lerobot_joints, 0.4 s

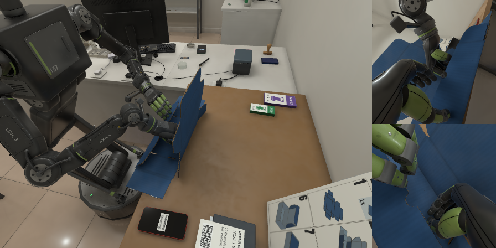R joints 32 23 -45 101 22 -70 25, 508 -70 16, 6 1 -100, 91 40 6, 2, tips 15 41 122, 20 57 125, 4 59 125, -12 60 122, -28 62 109. L joints 14 38 -50 115 -13 -18 22, 448 36 57, 70 -26 -66, -30 73 -61, 60, tips 19 -8 125, 21 -83 126, 4 -83 125, -12 -84 121, -27 -85 109. Torso joints 423. Base. Camera 708 -508 609, -20 67 -72, 97 24 -6
{"right_j1.pos": 32.2, "right_j2.pos": 23.3, "right_j3.pos": -45.4, "right_j4.pos": 100.6, "right_j5.pos": 22.4, "right_j6.pos": -69.6, "right_j7.pos": 24.9, "right_grip.pos": 2, "right_thumb_x.pos": 15.5, "right_thumb_y.pos": 41.1, "right_thumb_z.pos": 122.3, "right_index_x.pos": 20.4, "right_index_y.pos": 57.4, "right_index_z.pos": 124.7, "right_middle_x.pos": 4.0, "right_middle_y.pos": 59.0, "right_middle_z.pos": 125.0, "right_ring_x.pos": -12.4, "right_ring_y.pos": 60.1, "right_ring_z.pos": 121.8, "right_little_x.pos": -27.8, "right_little_y.pos": 62.0, "right_little_z.pos": 109.4, "left_j1.pos": 13.5, "left_j2.pos": 38.3, "left_j3.pos": -50.4, "left_j4.pos": 115.3, "left_j5.pos": -13.1, "left_j6.pos": -17.7, "left_j7.pos": 22.3, "left_grip.pos": 63, "left_thumb_x.pos": 19.1, "left_thumb_y.pos": -7.6, "left_thumb_z.pos": 125.1, "left_index_x.pos": 20.9, "left_index_y.pos": -82.9, "left_index_z.pos": 125.8, "left_middle_x.pos": 4.2, "left_middle_y.pos": -82.5, "left_middle_z.pos": 125.3, "left_ring_x.pos": -12.2, "left_ring_y.pos": -84.0, "left_ring_z.pos": 121.4, "left_little_x.pos": -27.3, "left_little_y.pos": -85.1, "left_little_z.pos": 109.4, "t1.pos": 422.8, "forward.pos": 0.0, "left.pos": 0.0, "turn_left.pos": 0.0}

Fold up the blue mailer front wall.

{"right_j1.pos": 31.4, "right_j2.pos": 23.4, "right_j3.pos": -46.0, "right_j4.pos": 99.9, "right_j5.pos": 22.2, "right_j6.pos": -69.6, "right_j7.pos": 24.8, "right_grip.pos": 9, "right_thumb_x.pos": 14.8, "right_thumb_y.pos": 35.4, "right_thumb_z.pos": 124.0, "right_index_x.pos": 21.0, "right_index_y.pos": 58.4, "right_index_z.pos": 125.2, "right_middle_x.pos": 4.1, "right_middle_y.pos": 59.4, "right_middle_z.pos": 125.4, "right_ring_x.pos": -12.4, "right_ring_y.pos": 59.6, "right_ring_z.pos": 121.8, "right_little_x.pos": -27.7, "right_little_y.pos": 62.0, "right_little_z.pos": 109.4, "left_j1.pos": 8.2, "left_j2.pos": 41.0, "left_j3.pos": -47.5, "left_j4.pos": 124.7, "left_j5.pos": -14.4, "left_j6.pos": -20.9, "left_j7.pos": 22.2, "left_grip.pos": 70, "left_thumb_x.pos": 19.1, "left_thumb_y.pos": -1.2, "left_thumb_z.pos": 123.9, "left_index_x.pos": 21.0, "left_index_y.pos": -82.8, "left_index_z.pos": 125.8, "left_middle_x.pos": 4.3, "left_middle_y.pos": -82.4, "left_middle_z.pos": 125.3, "left_ring_x.pos": -12.3, "left_ring_y.pos": -84.5, "left_ring_z.pos": 121.4, "left_little_x.pos": -27.3, "left_little_y.pos": -85.1, "left_little_z.pos": 109.5, "t1.pos": 422.5, "forward.pos": 0.0, "left.pos": 0.0, "turn_left.pos": 0.0}
